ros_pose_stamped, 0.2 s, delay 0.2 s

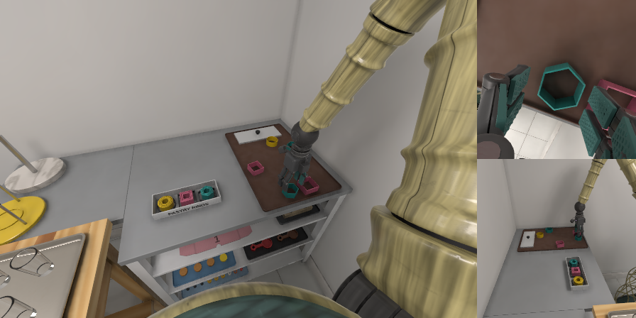R 503 -437 915, -1 2 -100, 2 -100 -2, 69. Base. Head -24 41. Camera 127 -37 1479, 69 -31 -66, -41 -91 0
pose: {position: {x: 0.5033, y: -0.4368, z: 0.9150}, orientation: {x: -1.000, y: -0.010, z: 0.006, w: 0.009}}
gripper: {position: 0.0695}
base: {forward: 0.0000, left: 0.0000, turn_left: 0.000}
head: {pan: -0.418, tilt: 0.715}

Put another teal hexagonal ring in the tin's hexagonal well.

pose: {position: {x: 0.5026, y: -0.4425, z: 0.9138}, orientation: {x: -1.000, y: -0.010, z: 0.007, w: 0.004}}
base: {forward: 0.0002, left: 0.0000, turn_left: 0.000}
